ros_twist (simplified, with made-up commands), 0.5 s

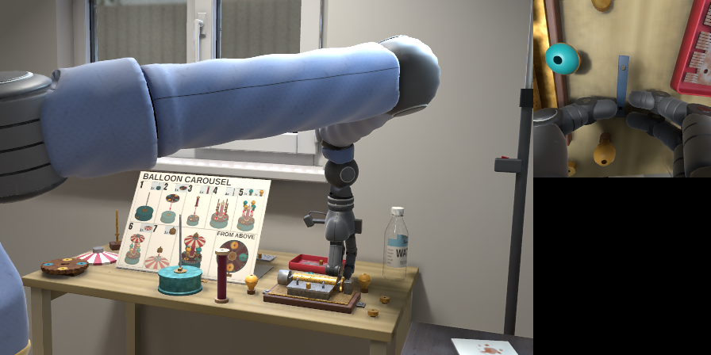R 911 -361 14, 10 2 -99, 99 11 10, 12, tips 0 -18 158, 15 17 160, -15 17 160. Camera -419 -803 446, 89 43 -14, 43 -90 2

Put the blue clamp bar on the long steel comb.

twist: {linear: {x: -0.002, y: 0.000, z: -0.014}, angular: {x: 0.00, y: 0.00, z: 0.00}}
gripper: {position: 0.011}
thumb: {thumb_x: 0.000, thumb_y: 0.003, thumb_z: 0.000}
index: {index_x: 0.000, index_y: -0.004, index_z: 0.000}
middle: {middle_x: 0.000, middle_y: -0.004, middle_z: 0.000}
